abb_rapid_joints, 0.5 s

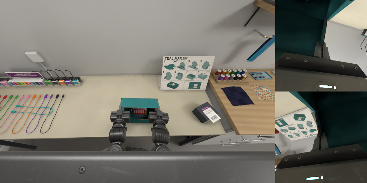R joints -5 13 -62 112 69 -18 -6, 440 -128 174, 97 -6 -23, 7 100 3, 2. L joints -3 11 -63 110 66 -19 -6, 445 103 174, 97 1 -23, -1 100 -3, 2. Torso joints 942. Base. Head 0 55. Camera 122 0 787, 57 0 -82, 0 -100 0
T_ROB_R: MoveAbsJ [-4.6,12.6,-62.2,111.9,68.6,-18.3,-6.0], vmax, fine, tool0;
T_ROB_R: g_MoveTo 2.0;
T_ROB_L: MoveAbsJ [-3.2,11.4,-63.2,110.1,66.3,-18.7,-5.6], vmax, fine, tool0;
T_ROB_L: g_MoveTo 2.0;
Set_torso [941.7];
Set_base [0.0,0.0,0.0];
Set_head [0.0,55.0];

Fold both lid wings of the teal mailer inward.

T_ROB_R: MoveAbsJ [-7.8,9.6,-61.1,86.9,68.1,15.5,15.2], vmax, fine, tool0;
T_ROB_R: g_MoveTo 0.0;
T_ROB_L: MoveAbsJ [-5.3,9.2,-64.5,85.1,68.0,14.6,16.1], vmax, fine, tool0;
T_ROB_L: g_MoveTo 0.1;
